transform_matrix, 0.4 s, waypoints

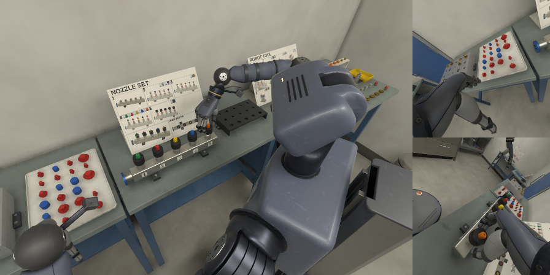R 445 -241 125, 0 -1 -100, 11 99 -1, 48, tips 15 15 124, 24 78 125, 6 78 125, -10 40 66, -21 39 59. L 470 389 168, 0 0 -100, -100 0 0, 96, tips 15 12 123, 21 -106 124, 4 -106 125, -13 -107 122, -28 -104 102. Base. Camera 56 360 761, 39 -60 -70, -83 -56 1
right matrix: -0.994 0.112 -0.001 0.445 0.112 0.994 -0.010 -0.241 0.000 -0.010 -1.000 0.125; gripper: 0.048; thumb: 0.015 0.015 0.124; index: 0.024 0.078 0.125; middle: 0.006 0.078 0.125; ring: -0.010 0.040 0.066; little: -0.021 0.039 0.059
left matrix: 0.001 -1.000 0.000 0.470 -1.000 -0.001 0.000 0.389 0.000 0.000 -1.000 0.168; gripper: 0.096; thumb: 0.015 0.012 0.123; index: 0.021 -0.106 0.124; middle: 0.004 -0.106 0.125; ring: -0.013 -0.107 0.122; little: -0.028 -0.104 0.102
base: 0.000 0.000 0.000

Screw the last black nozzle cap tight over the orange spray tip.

right matrix: -0.740 -0.673 -0.002 0.445 -0.673 0.740 -0.002 -0.240 0.003 0.000 -1.000 0.125; gripper: 0.049; middle: 0.006 0.079 0.125; ring: -0.010 0.041 0.066; little: -0.021 0.039 0.060
left matrix: 0.000 -1.000 -0.001 0.470 -1.000 0.000 -0.001 0.389 0.001 0.001 -1.000 0.168
